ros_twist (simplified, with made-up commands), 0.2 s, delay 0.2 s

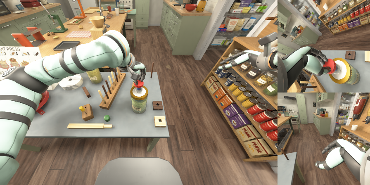R 488 -351 316, 41 50 -77, 77 -64 0, 19, tips 13 18 104, 13 61 105, 6 36 62. L 464 -2 248, 0 -1 -100, -79 61 0, 16, tips 13 -25 104, 20 -54 105, 5 -54 105. Base. Head 0 42. Camera 153 -1 542, 64 0 -77, 0 -100 0

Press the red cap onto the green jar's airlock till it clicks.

right_twist: {linear: {x: 0.000, y: 0.000, z: 0.000}, angular: {x: 0.00, y: 0.00, z: 0.00}}
right_gripper: {position: 0.019}
right_thumb: {thumb_x: 0.000, thumb_y: 0.000, thumb_z: 0.000}
right_index: {index_x: 0.000, index_y: 0.000, index_z: 0.000}
right_middle: {middle_x: 0.000, middle_y: 0.000, middle_z: 0.000}
left_twist: {linear: {x: 0.003, y: 0.000, z: -0.020}, angular: {x: 0.00, y: 0.00, z: 0.00}}
left_gripper: {position: 0.018}
left_thumb: {thumb_x: 0.000, thumb_y: 0.000, thumb_z: 0.000}
left_index: {index_x: 0.000, index_y: 0.000, index_z: 0.000}
left_middle: {middle_x: 0.000, middle_y: 0.000, middle_z: 0.000}
cmd_vel: {linear: {x: 0.000, y: 0.000}, angular: {z: 0.00}}
head: {pan: 0.00, tilt: 0.00}
